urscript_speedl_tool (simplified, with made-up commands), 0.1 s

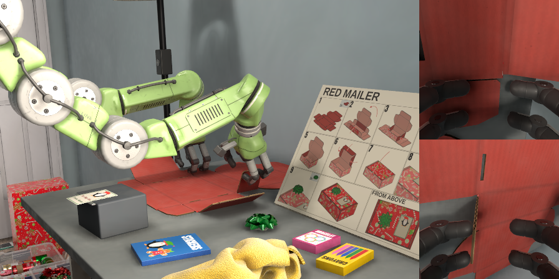R 73 352 1385, -2 81 58, -56 -49 67, 34, tips 19 -22 129, 18 28 130, -18 28 130, -18 -28 130. L -73 404 1640, -3 99 17, -48 -16 86, 38, tips 18 27 131, 18 -27 130, -18 -29 131, -18 28 130. Base. Camera 1169, -1 19 98, 100 5 0

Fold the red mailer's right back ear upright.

right: speedl(in_tool([0.000, 0.051, 0.028, -0.57, -0.03, 0.03]), a=5)
right: rq_move(181)
right: set_thumb([0.000, -0.013, 0.004])
right: set_index([0.000, 0.000, 0.000])
right: set_middle([0.000, 0.000, 0.000])
right: set_ring([0.000, 0.000, 0.000])
left: speedl(in_tool([0.000, 0.000, 0.000, 0.00, 0.00, 0.00]), a=5)
left: rq_move(149)
left: set_thumb([0.000, 0.000, 0.000])
left: set_index([0.000, 0.000, 0.000])
left: set_middle([0.000, 0.000, 0.000])
left: set_ring([0.000, 0.000, 0.000])
set_base([0.000, 0.000, 0.00])
